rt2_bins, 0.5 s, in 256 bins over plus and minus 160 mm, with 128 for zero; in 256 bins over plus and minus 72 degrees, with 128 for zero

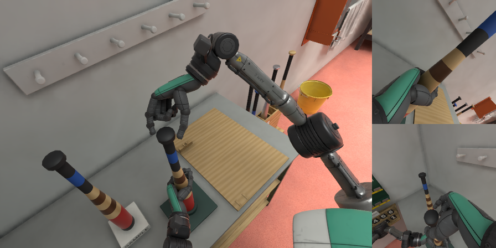R 542 60 495, -39 55 -74, 82 57 -1, 34, tips 15 13 124, 15 80 125, 7 43 75, -10 40 66, -21 39 59. L 544 15 220, 21 -97 -11, -98 -21 -1, 0, tips 18 -52 118, 22 -60 122, 5 -41 108, -12 -88 122, -39 -108 100. Base. Camera 265 175 839, 57 -35 -75, -63 -77 -11

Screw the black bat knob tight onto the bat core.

0 127 127 128 128 128 127 192 128 134 128 128 127 128 128 128 128 128 128 128 128 128 128 128 128 128 128 128 128 255 128 128 128 128 128 128 128 128 128 128 128 128 128 128 128 128 128 128
